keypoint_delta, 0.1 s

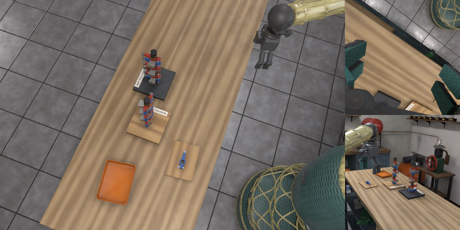R 398 1078 693, 0 100 0, -5 0 -100, 112. Camera 1364, 4 93 37, 100 -4 0

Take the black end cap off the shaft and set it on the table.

R500499499449501491551501506
